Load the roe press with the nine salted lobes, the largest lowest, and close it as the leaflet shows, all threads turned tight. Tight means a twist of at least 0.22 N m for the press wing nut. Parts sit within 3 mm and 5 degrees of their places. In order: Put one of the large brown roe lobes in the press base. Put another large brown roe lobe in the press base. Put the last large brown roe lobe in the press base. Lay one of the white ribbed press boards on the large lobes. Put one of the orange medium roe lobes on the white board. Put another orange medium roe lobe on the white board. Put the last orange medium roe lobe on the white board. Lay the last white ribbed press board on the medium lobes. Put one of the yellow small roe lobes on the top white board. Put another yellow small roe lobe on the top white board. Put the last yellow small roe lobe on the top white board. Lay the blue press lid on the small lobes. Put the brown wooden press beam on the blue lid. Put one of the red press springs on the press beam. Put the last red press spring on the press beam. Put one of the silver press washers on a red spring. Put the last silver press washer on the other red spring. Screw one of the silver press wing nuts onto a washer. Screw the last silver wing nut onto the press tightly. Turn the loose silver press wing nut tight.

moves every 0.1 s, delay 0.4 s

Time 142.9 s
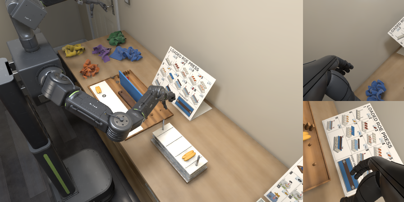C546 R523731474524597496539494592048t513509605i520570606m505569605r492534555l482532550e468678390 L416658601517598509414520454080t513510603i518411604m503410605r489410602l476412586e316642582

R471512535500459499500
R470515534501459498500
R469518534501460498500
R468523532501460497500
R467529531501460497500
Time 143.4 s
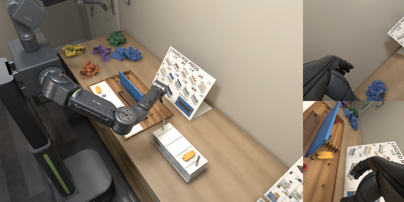C546 R513734489523597507485496599048t513509605i520570606m505569605r492534555l482532550e471681401 L416658601517598509414520454080t513510603i518411604m503410605r489410602l476412586e316642582

R469538527501461496500
R471545522501463496500
R479546515500470497500
R487541508499478497500e491510541
R493527503499487498500
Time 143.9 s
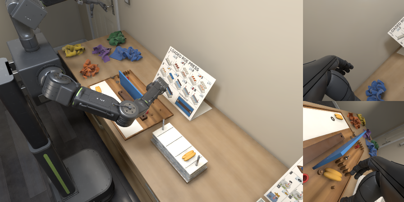C546 R501742503518596520435497576048t513509605i520570606m505569605r492534555l482532550e471688417 L416658601517598509414520454080t513510603i518411604m503410605r489410602l476412586e316642582

R497514500
hold
hold
hold
hold
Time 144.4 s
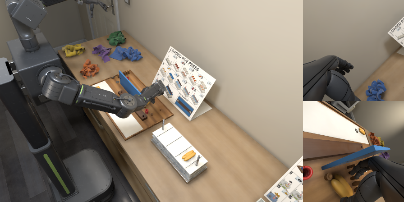C546 R493759510513596526411500545048t513509605i520570606m505569605r492534555l482532550e468694434 L416658601517598509414520454080t513510603i518411604m503410605r489410602l476412586e316642582

R499508498500501500500
R499516498500502500500
R499517498
hold
hold
hold
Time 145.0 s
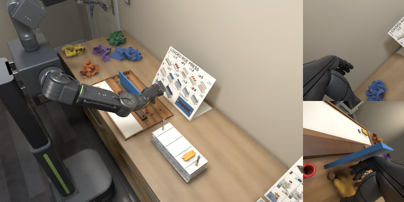C546 R493761510513596526410500543048t513509605i520570606m505569605r492534555l482532550e468694435 L416658601518598509414520454080t513510603i518411604m503410605r489410602l476412586e316642582

hold
Rt500502500i500498500m500497500
Rt500508500i500492500m500491500
Rt500511500i500489500m500488500
Rt500511500i500489500m500494500
Rt500504500m500495500
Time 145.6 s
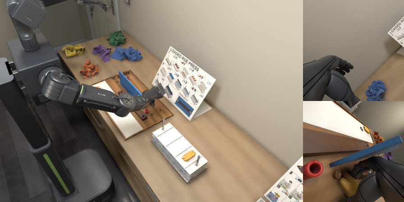C546 R493765510513596526411500545048t513509605i520570606m505569605r492534555l482532550e466696437 L416658601518598509414520454080t513510603i518411604m503410605r489410602l476412586e316642582

Rt500502499i500499499m500497499
Rt500507498i500498499m500494498r500500498l500501499
Rm500495498l501500498
Rt500509499i500497500m500495499r500500497
R499498498l500500498
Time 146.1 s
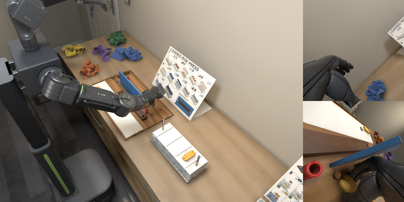C546 R493765510513596526411500545030t513517605i520560606m505560606r492534555l482532550e466696437 L416658601518598509414520454080t513510603i518411604m503410605r489410602l476412586e316642582

R499494498r500500498l500500498
R500484498m499494498r500500498l500500498
R501470497500501500500
R507452491500503500500t501507498m500495498r500500498l500501498
R514439482500505500500
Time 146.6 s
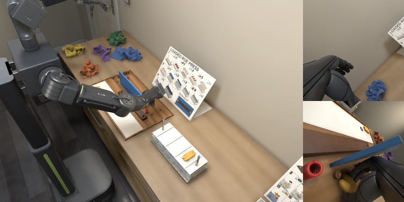C546 R493765510513596526411500545029t513518605i520559606m506559606r492534552l483533548e466696437 L416658601517598509414520454080t513510603i518411604m503410605r489410602l476412586e316642582

R523434470500509500500e516471460
R529436459500512500500r499501499l500501499e514470455
R532442449500515501500e510470450
R533448442500517501500
R531453437500518501500
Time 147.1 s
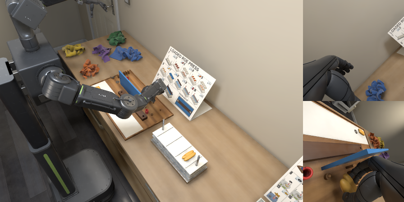C546 R495753508514596525412501547028t513518604i520559606m505558605r492533550l482533545e470692429 L416658601518598509414520454080t513510603i518411604m503410605r489410602l476412586e316642582

R530457433500518500500i499496499r500501499
R527462429500517500500
R525466426500515500500
R522472423500513500500
R519478421500511500500e483478455
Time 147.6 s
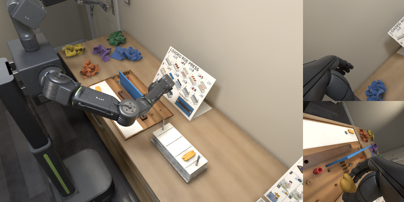C546 R507730489519596522423501564028t513518604i520559606m506558605r491534549l482534544e473681409 L416658601518598509414520454080t513510603i518411604m503410605r489410602l476412586e316642582

R516489419500509500500
R513500419500507500500
R509521425
R505539435500501500500t500507499i500498499m500497499
R502555453t499506499r500500501l500500501
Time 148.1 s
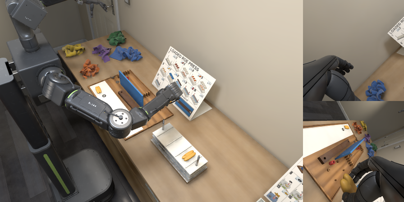C546 R517717460523596518438501578028t513518604i520559605m506558605r491535548l482534544e468672388 L416658601518598509414520454080t513510603i518411604m503410605r489410602l476412586e316642582

R500562469
R499556484499499500500
R498545493t500507499
R498527497t501508499i499497500
hold
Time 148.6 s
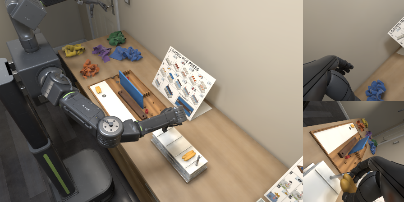C546 R522726432524596517442500582028t513518604i520559605m506558605r491535548l482534544e461670377 L416658601518598509414520454080t513510603i518411604m503410605r489410602l476412586e316642582

Rt501507499r500500499l500500499
Ri500496499
hold
hold
Rt500505499i499498499
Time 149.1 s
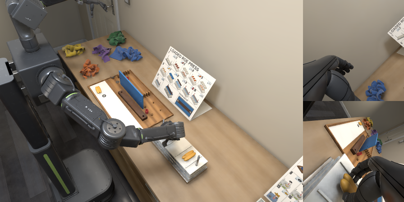C546 R522742428523596517441500581028t513518604i520560605m506558605r492535549l482534545e462676380 L417658601517598509414520454080t513510603i518411604m503410605r489410602l476412586e316642582

Rr500500501l501500501
Rm500497500
R499499501
hold
hold
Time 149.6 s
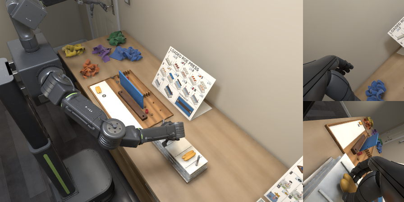C546 R522743428524596516441500581028t513518604i520559605m506558605r492535548l482534544e462676380 L416658601517598509414520454080t513510603i518411604m503410605r489410602l476412586e316642582

hold
hold
R499503499500498500500
R499506498500496500500
R499507499
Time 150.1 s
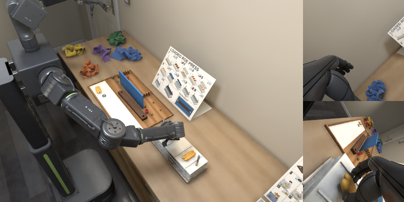C546 R522743428524596516441500581028t513518604i520560605m506558606r492535549l482534545e462676380 L416658601517598509414520454080t513510603i518411604m503410605r489410602l476412586e316642582

hold
R499501500500499500500
hold
hold
hold
hold
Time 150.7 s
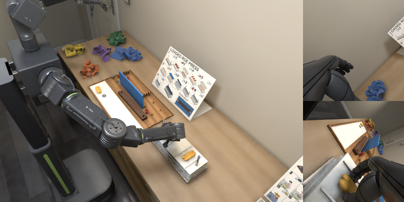C546 R522744428523596517439500579028t513518604i520559605m506558606r492535549l482534545e462678381 L416658601517598509414520454080t513510603i518411604m503410605r489410602l476412586e316642582

hold
R500501499
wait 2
Ri500498500m499496498r500500501
Rt500506499
Rt500507499i500497500r500501500
Rt500508499m500496499r500501499
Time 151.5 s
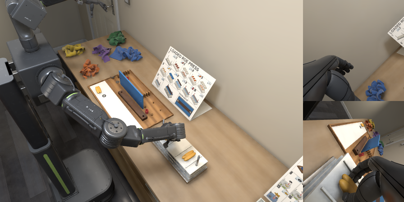C546 R522745428523596518438500579028t513518604i520559605m506558606r492535549l482534545e462678382 L416658601517598509414520454080t513510603i518411604m503410605r489410602l476412586e316642582

Rl500500499
R499500501500501500500r500500499
hold
hold
hold
Rt500506499i500498500m500497499
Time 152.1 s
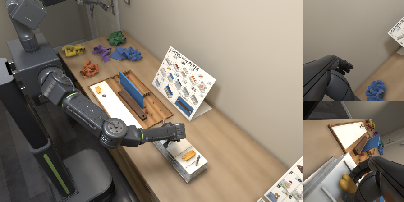C546 R522745428523596518438500579028t513518604i520559605m505558605r492536549l482534544e462678382 L416658601517598509414520454080t513510603i518411604m503410605r489410602l476412586e316642582

R500499500t500502500i500499500m500499500
Rt500499500i500501500m500501500
R500498500t500499500i500502500
R499498500t500498500i500502500m500502500
R499495500t500498500i500503500m500503500
R499485500t500495500i500505500m500507500r500500501l500500501
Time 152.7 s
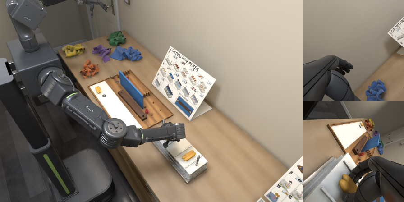C546 R522745428523596517439500579029t513517605i520559605m505558605r492536549l482534544e462678382 L416658601517598509414520454080t513510603i518411604m503410605r489410602l476412586e316642582

R499473500t500495500i500507500m500508500e499485493
R498463500i500505500r500500502l501498503
R498458500r500498503l501498503
R495459502r500498503
R493462505r500499503
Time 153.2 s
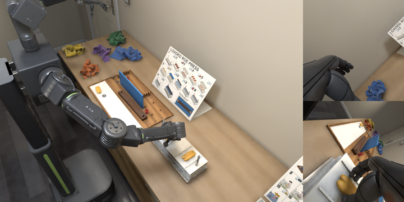C546 R522742428523596517439500579039t513513605i520565605m505564605r492535549l482534544e462677381 L416658601517598509414520454080t513510603i518411604m503410605r489410602l476412586e316642582

R487468511500501501500l500500502
R482474517500501502500r500500502
R477482521500501503500
R473488525499501503500r500500501l500500501
R467495531499502504500
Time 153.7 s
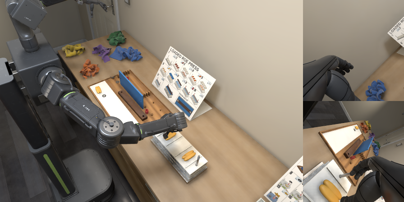C546 R521727429523596517439501579045t513510605i520568605m505568605r492534553l483532548e461670377 L416658601517598509414520454080t513510603i518411604m503410605r489410602l476412586e316642582

R460500538499502504500
R452506547499503505500
R445510553498503506500
R441513557498503507500
R439516559498503507500e510512515
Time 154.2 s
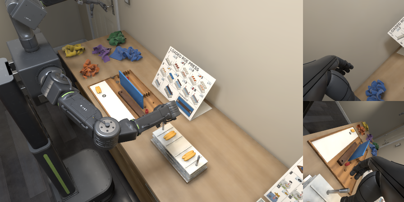C546 R511721439520597515441500581045t513510605i520568605m505568605r492534555l482532550e459667373 L416658601517598509414520454080t513510603i518411604m503410605r489410602l476412586e316642582

R438518560498504507500e513516521
R438518560498504507500
R438519559498504507500
R438520559498504506500
R438520559498503505500
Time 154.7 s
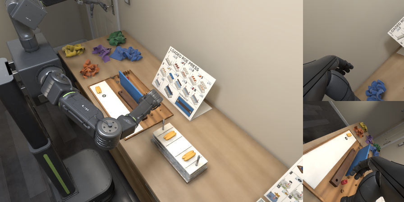C546 R490726460513599511445498583045t513510605i520568605m505568605r492534555l482532550e460669375 L416658601517598509414520454080t513510603i518411604m503410605r489410602l476412586e316642582

R438520559498503505500
R439520559498503504500
R439520559498503504500
R438521559498503503500
R438521559498503503500
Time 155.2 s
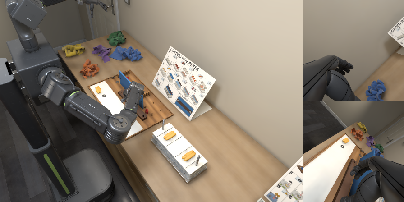C546 R466734483505600506449497586045t513510605i520568605m505568605r492534555l482532550e466679387 L416658601517598509414520454080t513510603i518411604m503410605r489410602l476412586e316642582

R438521559498503502500e490534569
R439521559e484532571
R439522559499502501500
R439523558499502500500
R441525556
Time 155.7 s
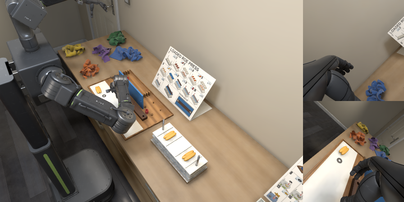C546 R442743507500600502453498588045t513510605i520568605m505568605r492534555l482532550e468693411 L416658601517598509414520454080t513510603i518411604m503410605r489410602l476412586e316642582

R444526552
R455528541
R468527529501500498500
R482520515
hold
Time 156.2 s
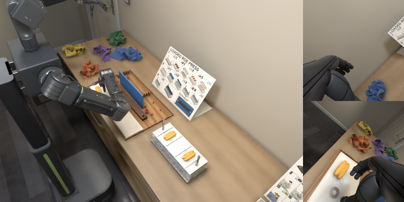C546 R418752530499600499455500589045t513510605i520568605m505568605r492534555l482532550e459705438 L416658601517598509414520454080t513510603i518411604m503410605r489410602l476412586e316642582

hold
R499502499
R500501499500500500500
hold
hold
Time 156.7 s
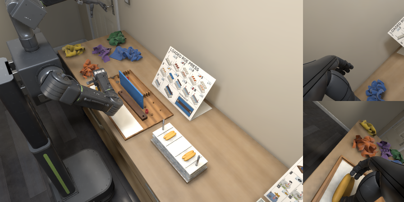C546 R408760540500600500455500590045t513510605i520568605m505568605r492534555l482532550e448711451 L416658601518598509414520454080t513510603i518411604m503410605r489410602l476412586e316642582

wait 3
R500499498
hold
hold
R499504498500503500500t500497500i500503500m500503500
R498509498500505500500t500492500i500509500m500509500
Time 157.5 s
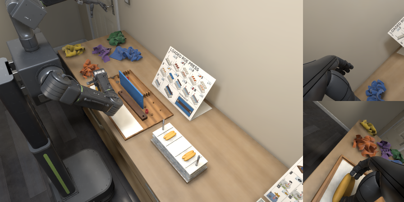C546 R408761540500600500455500590045t513510605i520568605m505568605r492534555l482532550e448711451 L416658601518598509414520454080t513510603i518411604m503410605r489410602l476412586e316642582

R498513498t500487500i500513500m500513500
R498513499t500484499i500513500m500516500
R499510499t500487498i500509499m500513500
Ri500508499m500509500
Rm500503500
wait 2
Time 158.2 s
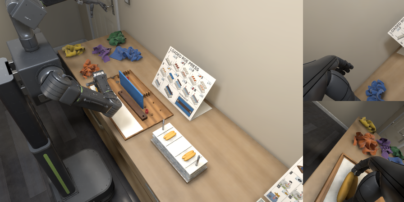C546 R407764540500600500459500591073t512497605i520582606m505582605r492534555l482532550e446713451 L416658601518598509414520454080t513510603i518411604m503410605r489410602l476412586e316642582

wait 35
Rt500505502i500496502m500498500
Rt500510502i500491502m500492500
Rt500509501i500492501m500488500
Rt500505500i500495500m500490500
Rt500498500i500502500m500495500
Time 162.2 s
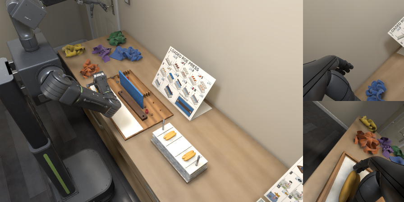C546 R407765540500600500459500591081t512490603i520590604m505590605r492534555l482532550e446713450 L416658601518598509414520454080t513510603i518411604m503410605r489410602l476412586e316642582

Rt500504501i500500501m500500501
Rt500510501i500497500m500499500r500500498l500501498
R500498498l501500498
R500497499t500507501i500497500m500497500r500500497l501500498
R502486497m500495500l500500498
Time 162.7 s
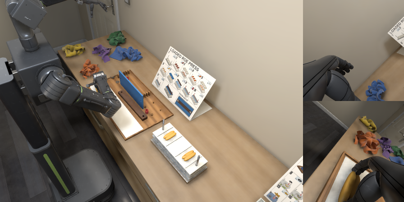C546 R407765540500600500459500591074t513495604i520583606m505580605r492534555l482532550e446713450 L416658601518598509414520454080t513510603i518411604m503410605r489410602l476412586e316642582

R505474494500501500500t500507501i499495501m500494500r500500498l500500498
R517462482500505500500m500495500r500500498l500500498
R531456469500511500500e528487469
R544456456500517499500
R552458448500521499500i500497500r500501498l500501499
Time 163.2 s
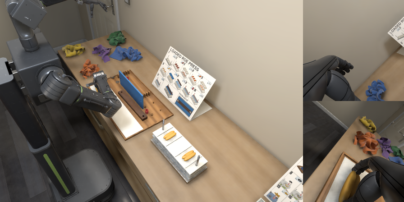C546 R407763539500600500459500591070t513499605i520581605m505581605r492534552l482533547e446713450 L416658601518598509414520454080t513510603i518411604m503410605r489410602l476412586e316642582

R556463444500524499500
R558466442500527499500
R558469442500529499500
R559471441500530499500r499501499l500501499
R559473440500531499500
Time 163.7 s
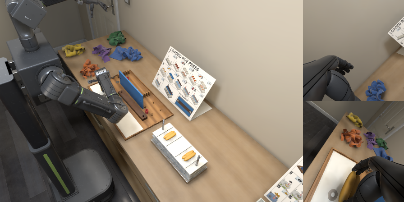C546 R422747526501600500477500597070t513499605i520581605m505581605r492534549l482533545e456709437 L416658601518598509414520454080t513510603i518411604m503410605r489410602l476412586e316642582

R560474439500532499500e506470436
R560476439500532499500
R560477439500531500500
R561478439500530500500
R561479439500528500500
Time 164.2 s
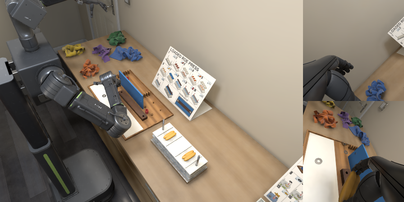C546 R445735504502600501516499599070t513499605i520581605m505581605r491535548l482535544e462702411 L416658601518598509414520454080t513510603i518411604m503410605r489410602l476412586e316642582

R561480438500526499500
R561481438500524499500
R561483438500522500500
R561485438500520500500
R561487438499517500500
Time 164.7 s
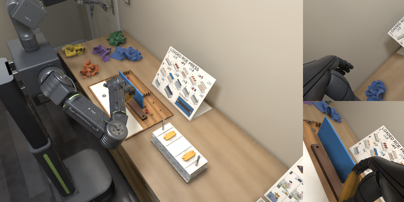C546 R469727480502600501555499584070t513499605i520581605m505581605r491535548l482535544e461687387 L416658601518598509414520454080t513510603i518411604m503410605r489410602l476412586e316642582

R561489437499515500500
R561492437500512500500
R561495437500510500500t499507500i500496501
R560501437
R560506438
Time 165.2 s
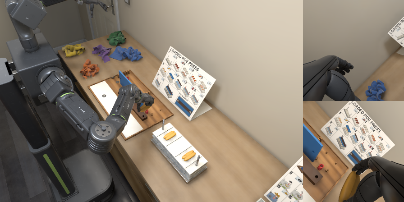C546 R493721456501600500576499565070t513499605i520581605m505581605r491535548l482535544e455668369 L416658601518598509414520454080t513510603i518411604m503410605r489410602l476412586e316642582

R558517439500500500500
R555527442
R546542451
R536554462499499499500
R522556475
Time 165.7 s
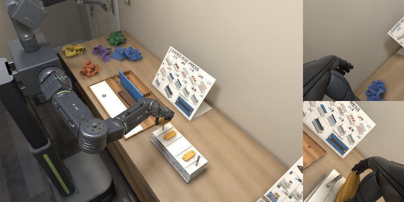C546 R518721431500600500582500557069t512499604i520581606m505581605r491535548l482535544e450657364 L416658601518598509414520454080t513510603i518411604m503410605r489410602l476412586e316642582

R511550487
R503534495
R499519499
Rt501508501
hold
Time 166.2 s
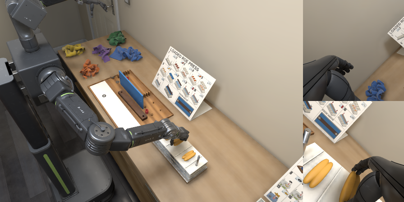C546 R534738415500600500581500558069t512499604i520581606m505581605r491535548l482535544e454667368 L417658601517598509414520454080t513510603i518411604m503410605r489410602l476412586e316642582

hold
hold
hold
hold
R498499502
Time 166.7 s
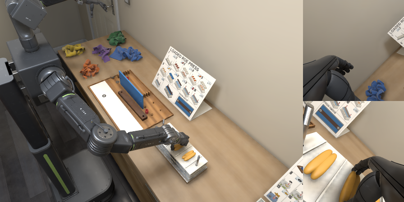C546 R535745414500600500581500559069t512499604i520581606m505581605r491535548l482535544e454672370 L416658601517598509414520454080t513510603i518411604m503410605r489410602l476412586e316642582

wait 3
R498499500
hold
hold
R500500501500501500500e502499502
R501501502
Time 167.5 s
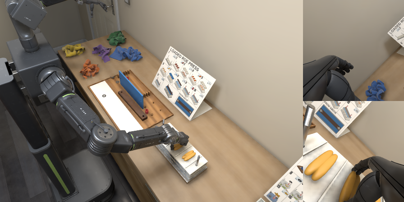C546 R534745415500600500581500559069t512499604i520581606m505581605r491535548l482535544e455672370 L416658601517598509414520454080t513510603i518411604m503410605r489410602l476412586e316642582

hold
hold
hold
hold
Rt501506501i500497501m500497500
Rt500502500i500499500m500499500
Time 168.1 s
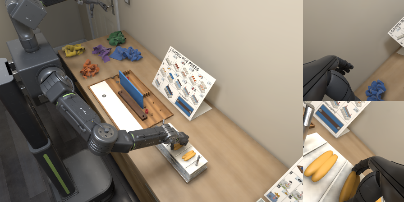C546 R535745415500600500582500558069t512499604i520581606m505581605r491535548l482535544e455672371 L416658601517598509414520454080t513510603i518411604m503410605r489410602l476412586e316642582

Rt500499500i500501500m500501500
Rt500499500
Rt500498500i500502500m500502500
Rt500498500i500502500m500503500
Rt500497500i500503500m500503500
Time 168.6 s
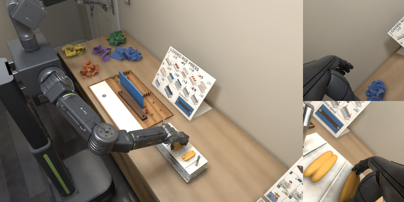C546 R535745415500600500582500558071t512498604i520581606m505581605r491535548l482535544e455672371 L416658601517598509414520454080t513510603i518411604m503410605r489410602l476412586e316642582

Rr500500501l500499502
Rr501498503l501498503
Rr500499505l500499504
hold
R499498500r500500502l500500503
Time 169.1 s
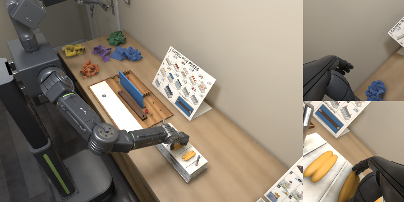C546 R535745415500600500582500558079t512494604i520585605m505585605r491535548l482535544e455672371 L416658601517598509414520454080t513510603i518411604m503410605r489410602l476412586e316642582

Rr500500502
R499497500
R499495500r500500502
R498484500
R497473504500500501500
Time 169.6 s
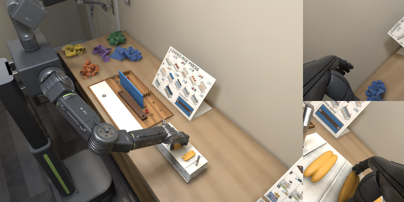C546 R535745415500600499582500558080t512493604i520586606m505585605r492534553l482533549e455672371 L416658601517598509414520454080t513510603i518411604m503410605r489410602l476412586e316642582

R489462519500499503500
R481458537499498506500l500500501
R472461554498497509500
R466469565497497510500
R462477571497497510500
